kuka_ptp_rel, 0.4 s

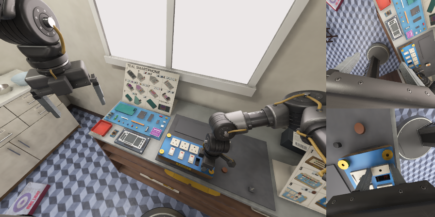R joints 80 26 -116 116 -66 -21 107, 392 -188 872, 0 0 -100, -94 33 0, 49. L joints 145 39 -115 131 -71 39 -152, 380 259 1267, 0 0 -100, 48 -88 0, 110. Torso joints 839. Base. Camera 130 5 1535, 69 4 -72, 6 -100 0

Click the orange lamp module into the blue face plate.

R: PTP_REL {A1 2.61, A2 0.46, A3 1.03, A4 3.09, A5 -1.99, A6 1.83, A7 2.75}
L: PTP_REL {A1 0.03, A2 0.05, A3 0.02, A4 0.09, A5 0.01, A6 0.00, A7 0.05}
